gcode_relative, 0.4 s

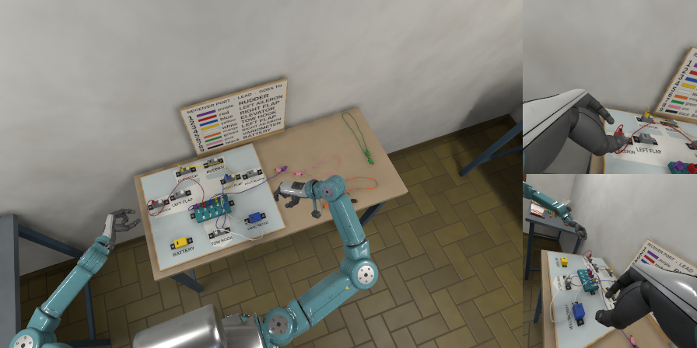R 472 -389 244, -3 31 -95, 75 63 18, 15, tips 15 25 125, 15 68 126, 7 43 74. L 629 153 155, 25 -78 -57, -95 -31 0, 15, tips 15 -26 124, 15 -68 125, 7 -44 75. Base. Camera 93 -203 1356, 41 -12 -90, -32 -95 -2

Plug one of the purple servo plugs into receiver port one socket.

T1 G91 G1 X0.0 Y0.0 Z0.0 A0.0 B0.0 C0.0 S14.9
T2 G91 G1 X0.0 Y0.0 Z0.0 A0.0 B0.0 C0.0 S15.4
M100 (base) -2.6 -97.8 0.0
